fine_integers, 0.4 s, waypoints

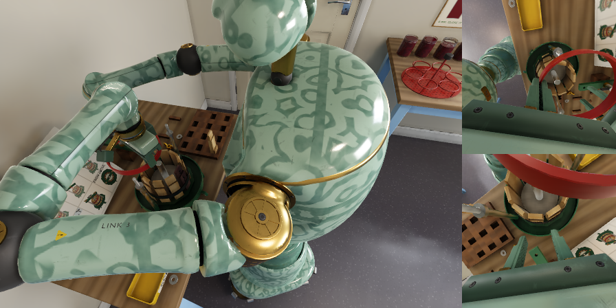R 513 -47 1014, -31 12 -94, 36 93 0, 46. L 363 80 1119, 0 -1 -100, 93 -38 0, 3. Base. Camera 25 366 1628, 21 -56 -80, -96 -27 -6
51303,-4675,101428,-5196,-27603,-841,4591,36314,8029,111853,26030,17491,-113,304,0,0,0

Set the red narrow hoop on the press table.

47557,-5261,101347,2325,-28720,605,4591,39555,17308,111845,26031,17507,-58,44,18,-11,0
